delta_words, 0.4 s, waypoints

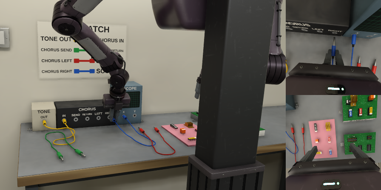R 300 259 1268, -9 97 23, 93 0 36, 110. L -116 382 1274, -13 93 35, 93 0 36, 12. Base. Camera 440, 1 21 98, 100 -4 0

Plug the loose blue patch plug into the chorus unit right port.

R right 1 near 1 L left 1 down 8 away 2 tipaway 0 close 12 B500500500
